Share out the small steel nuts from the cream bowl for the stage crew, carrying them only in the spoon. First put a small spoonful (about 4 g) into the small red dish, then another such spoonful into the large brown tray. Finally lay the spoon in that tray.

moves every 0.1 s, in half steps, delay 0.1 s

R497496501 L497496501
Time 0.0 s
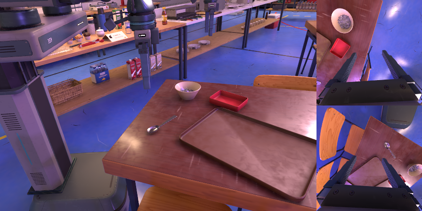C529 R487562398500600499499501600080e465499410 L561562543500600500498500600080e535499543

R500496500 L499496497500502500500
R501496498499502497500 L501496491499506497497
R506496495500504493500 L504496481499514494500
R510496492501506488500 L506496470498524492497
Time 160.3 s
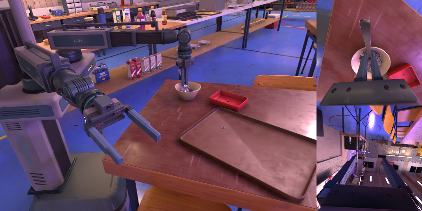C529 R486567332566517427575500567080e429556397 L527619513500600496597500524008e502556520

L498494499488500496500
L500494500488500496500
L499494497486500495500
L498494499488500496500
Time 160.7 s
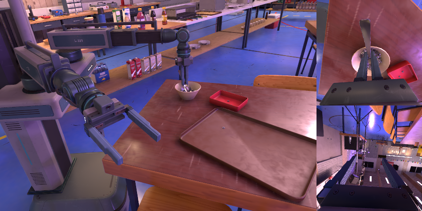C529 R486567332566517427575500567080e429556397 L527618513503599487597501524008e500556524

L498492499488500496500
L500492500488500496500
L499490502486500495500
L498488503483500496500
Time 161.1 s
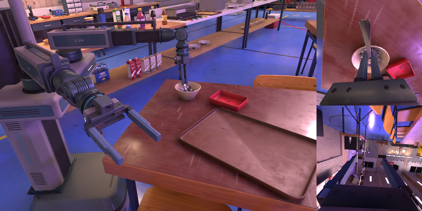C529 R486567332566517427575500567080e429556397 L527617512505597478597500524008e499556529

L497486505482500497500
L497484505481500496500
L497482508480500494500
L496480509480500494500
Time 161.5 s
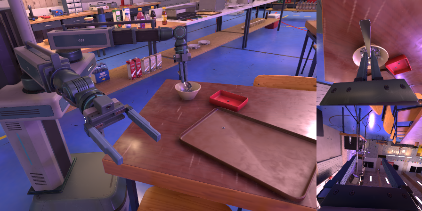C529 R486567332566517427575500567080e429556397 L527615513508594466597501524008e497556536

L496480512480500494500
L495478511482500495500
L496480509483500496500
L497484508488500496500
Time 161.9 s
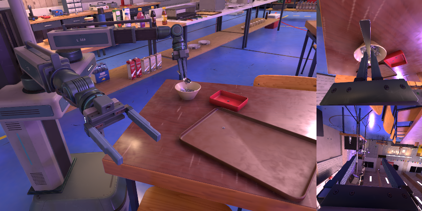C529 R486567332566517427575500567080e429556397 L526611515512588453597500524008e494556544

L498490506491500499500
L497494501
hold
hold
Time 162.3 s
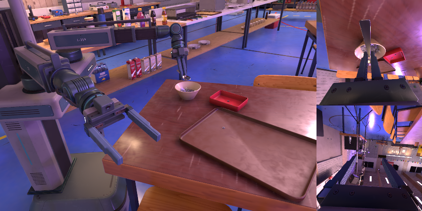C529 R486567332566517427575500567080e429556397 L526609516513584448597500524008e493556548

L499498502
hold
hold
hold
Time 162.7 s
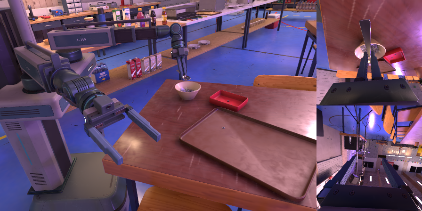C529 R486567332566517427575500567080e429556397 L526609516513584448597500524008e493556548

L498494499496500502500
L499492497494502505500
L500490493491502506500
L504486481489500509500
L508484467488500511500
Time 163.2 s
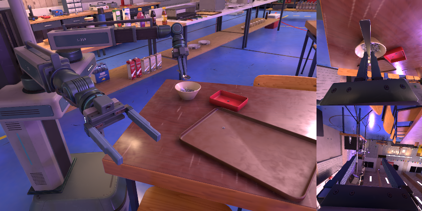C529 R486567332566517427575500567080e429556397 L526608515510583444597504523008e495556549

L515486454490500508500
L519490448492500504500
L520494439
L525496432
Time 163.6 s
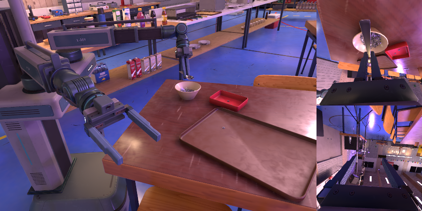C529 R486567332566517427575500567080e429556397 L529605506505579439597512523008e501556544

L526498428
L526498428
L526498428
L525498429
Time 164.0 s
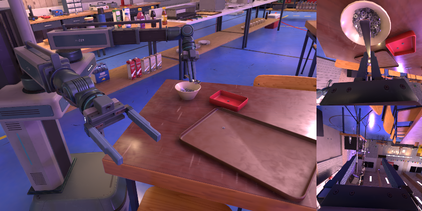C529 R486567332566517427575500567080e429556397 L535605491505579439597512523008e507556531

L525498429500500500500
L525498429
L526498428
L526498431
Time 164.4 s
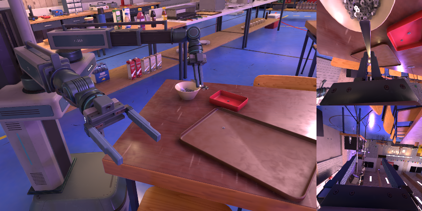C529 R486567332566517427575500567080e429556397 L541606475504579439597512523008e513556518

L526496431498498499500
L525496429
L525498429
L524500434503500499500
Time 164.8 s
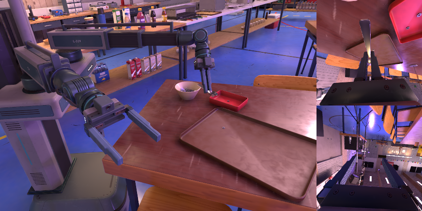C529 R486567332566517427575500567080e429556397 L547606460505579439596512523008e519556504

L519506448507500500500
L512514465512500501500
L503520485519500501500
L501524498524498500500
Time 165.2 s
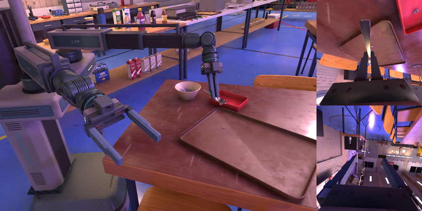C529 R486567332566517427575500567080e429556397 L551608448504582443596511524008e525556492

L498524503526500501500
L499522504526500501500
L499520502526500501500
L499516502525502503500
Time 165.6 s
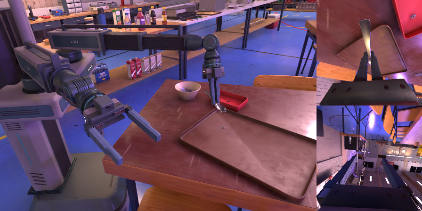C529 R486567332566517427575500567080e429556397 L551613448504591459596507526008e526556483

L499514502527502504500
L500512500527500504500
L498510499528500502500
L498506499527502504500
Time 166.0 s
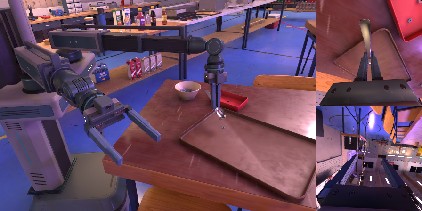C529 R486567332566518427575500567080e429556397 L552617448501598478596505526008e528556472

L499502497528502505500
L501500496530502506500
L500496493533502506500
L502492494533500506500
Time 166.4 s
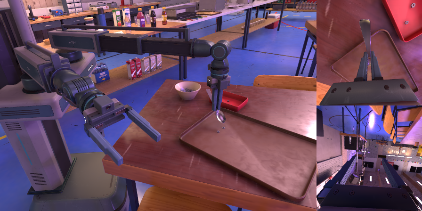C529 R486567332566518427575500567080e429556397 L552619447498600499597502526008e531556460

L500488493530500506500
L500486493527502507500
L500484493523502506500
L502484494519500504500
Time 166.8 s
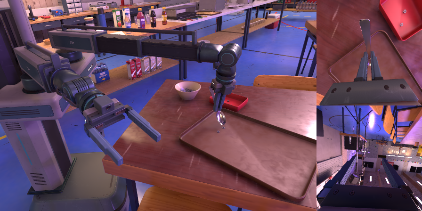C529 R486567332566518427575500567080e429556397 L552617445493597521597501525008e535556445

L499488497513500502500
L498490499508500503500
hold
hold
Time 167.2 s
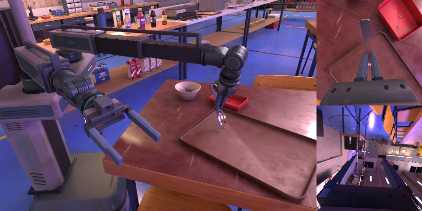C529 R486567332566517427575500567080e429556397 L553615444491594532597501525008e537556438

hold
L502498497497500498500
L507502490492500497500
L514508480483500496500
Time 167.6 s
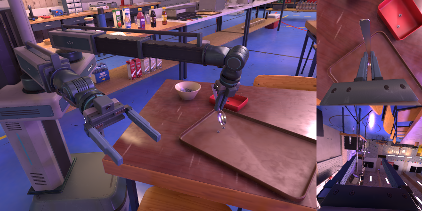C529 R486567332566517427575500567080e429556397 L553616443491595531597501525008e538556438

L519510472476500493500
L522510464470500491500
L525508457467500492500
L527504453465500491500
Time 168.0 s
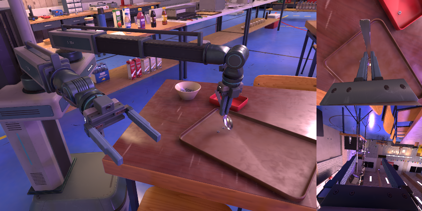C529 R486567332566517427575500567080e429556397 L558618436496599513597501525008e539556441

L529498452464500489500
L529492452464500489500
L529488452465500491500
L530482450465500491500
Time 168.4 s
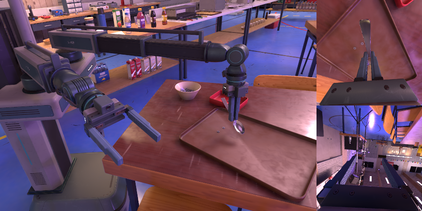C529 R486567332566517427575500567080e429556397 L564618425503599487597501525008e541556446

L530478450466500489500
L526476452468500490500
L522474457471500492500
L517478468479500495500
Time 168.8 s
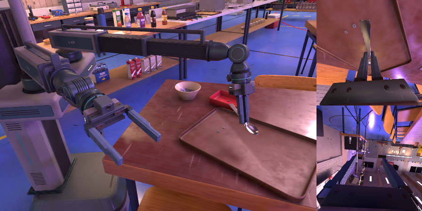C529 R486567332566517427575500567080e429556397 L570614414509593465597500525008e543556449

L510484482488500496500
L503490492
L500494500498500499500
hold
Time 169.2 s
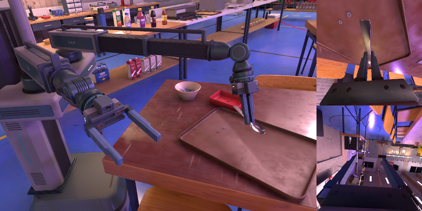C529 R486567332566517427575500567080e429556397 L573612411511590457597500525008e544556450

hold
R497500501 L496500502
R497514501e500518500 L496512502e499518502
R499530502e500532500 L499530502e500532500
R498544503e500542500 L499544502e502542497
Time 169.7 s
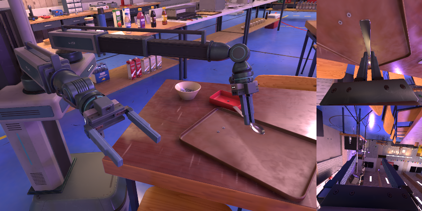C529 R486569332566518427575500567080e429557397 L573614411511590457597500525008e544557450

R498550503e500546500 L499552502e502546494
R498550503e501544498 L497550501e501544496
R499542502e500544500 L499544502e500544500
R499528502e500540500 L498532503e497540508
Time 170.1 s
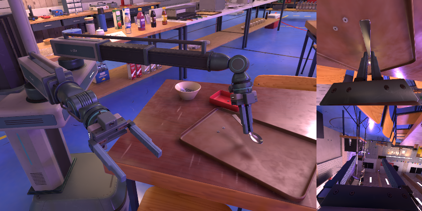C529 R486579332565519427575500567080e429567397 L573624410511590458597500525008e544567449

R496510502e500520500 Le498520506
R496498502
hold
hold
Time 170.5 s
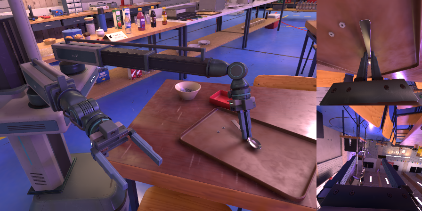C529 R486583332566517427575500567080e429572397 L573629411511590457597500525008e544572450

L499496502500500500527
hold
hold
hold
hold
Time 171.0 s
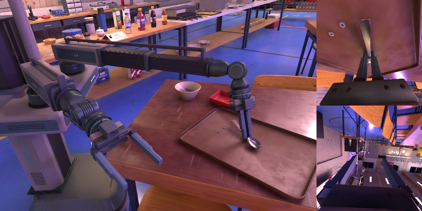C529 R486583332566518427575500567080e429572397 L573628411511590457597500525016e544572450

hold
hold
L497494501497500498500
L497490501494500498500
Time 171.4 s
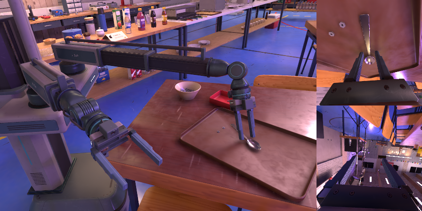C529 R486583332566518427575500567080e429572397 L573628411511590457597500525035e544572450

L499484502488500496500
L500476500482500495500
L498466499473500493500
L497456501469500493504
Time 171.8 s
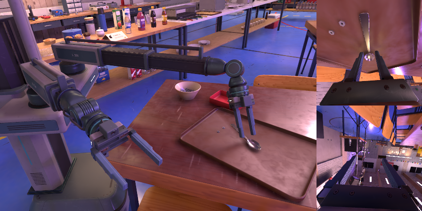C529 R486583332566518427575500567080e429572397 L573625410514584448597500525035e542572454

L498450506467500492500
L497446508465500491509
L495442511465500491500
L494440515465500491505
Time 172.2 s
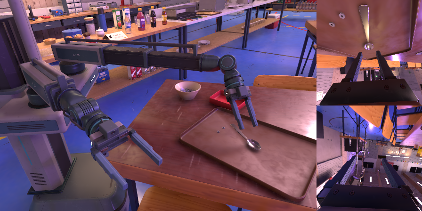C529 R486583332566518427575500567080e429572397 L572615411518569430597500525044e539572465

L494440515469500493500
L494446513471500492500
L496456512477500494500
L496468509485500494500
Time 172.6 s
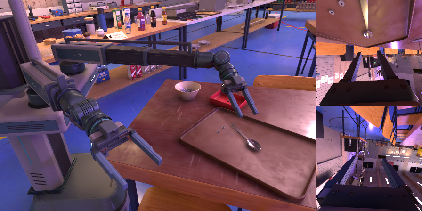C529 R486583332566518427575500567080e429572397 L572604414522551417597500525048e535572475

L497482505
L498490503496500499503
hold
hold
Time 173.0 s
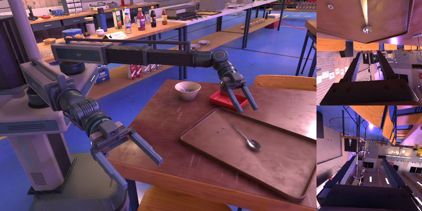C529 R486583332566518427575500567080e429572397 L572601415523547414597500526048e534572478

hold
hold
hold
hold
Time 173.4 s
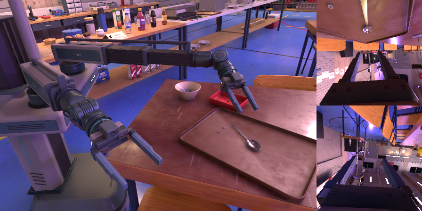C529 R486583332566518427575500567080e429572397 L572601415523547414597500526051e534572478

hold
hold
hold
hold
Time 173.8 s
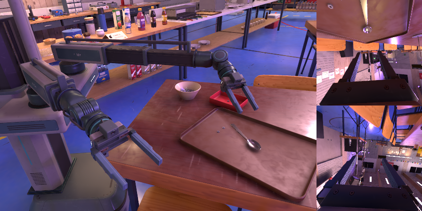C529 R486583332566518427575500567080e429572397 L572601415523547414597500526051e534572478

done
